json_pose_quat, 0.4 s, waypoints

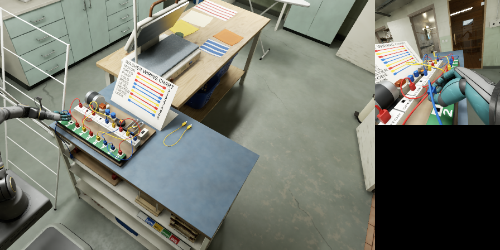R 551 180 1012, 83 -8 -55, -5 -100 7, 12, tips 13 27 105, 18 52 105, 4 52 105. Base. Camera -61 -834 2156, 62 28 -73, 52 -84 12
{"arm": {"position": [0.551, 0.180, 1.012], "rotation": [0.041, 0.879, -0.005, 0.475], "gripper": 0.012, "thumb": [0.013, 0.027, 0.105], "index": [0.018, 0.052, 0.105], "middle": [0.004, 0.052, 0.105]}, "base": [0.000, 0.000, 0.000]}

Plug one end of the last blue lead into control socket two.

{"arm": {"position": [0.550, 0.180, 0.991], "rotation": [0.028, 0.885, -0.003, 0.466], "gripper": 0.000, "thumb": [0.014, 0.042, 0.100], "index": [0.017, 0.044, 0.102], "middle": [0.004, 0.047, 0.103]}}
